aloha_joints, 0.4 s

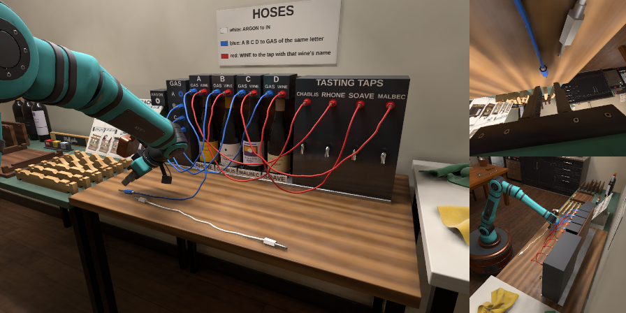R joints -10 19 102 55 69 -114, 762 299 52, -10 76 -64, -99 -13 0, 25. Camera 99 -403 427, 86 41 -32, 42 -91 -3
[-0.178, 0.337, 1.779, 0.964, 1.196, -1.985, 0.22]

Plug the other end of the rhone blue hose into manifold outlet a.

[-0.179, 0.337, 1.799, 0.981, 1.160, -1.981, 0.22]
